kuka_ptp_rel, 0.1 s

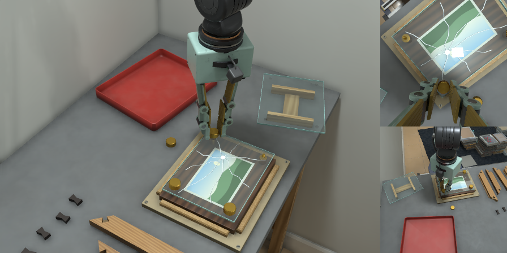R joints 16 46 102 -1 32 31, 785 -221 79, 0 -1 -100, 72 69 -1, 24. Torso joints 168. Camera 456 507 808, 35 -65 -68, -87 -49 2

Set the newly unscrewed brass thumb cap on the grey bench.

PTP_REL {A1 -0.01, A2 -0.05, A3 0.08, A4 -0.03, A5 -0.07, A6 -8.80}
GRIP(0.4)
